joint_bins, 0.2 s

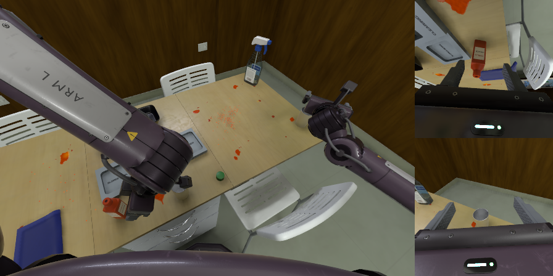R joints 25 63 -41 113 24 -66 60, 618 -393 221, 83 -47 -29, -50 -87 0, 110. L joints 133 12 -127 141 -70 25 118, 269 203 149, -5 50 -86, -99 -12 -1, 70. Torso joints 657. Base. Camera 129 1 611, 61 3 -79, 4 -100 0

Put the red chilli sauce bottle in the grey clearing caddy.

128 128 128 128 128 128 128 255 131 139 122 124 126 134 128 163 128 128 128 128
